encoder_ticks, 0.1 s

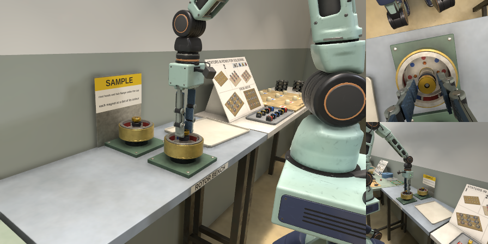R joints -18 9 -27 126 5 46 -8, 388 -48 109, 0 0 -100, 9 100 0, 38. Torso joints 280. Base. Camera 61 640 358, 42 -86 -29, -89 -45 4
1847,2150,1741,3478,2110,2576,1960,38,280,0,0,2048

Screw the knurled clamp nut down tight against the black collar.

1888,2147,1786,3478,2100,2575,1644,38,280,0,0,2048
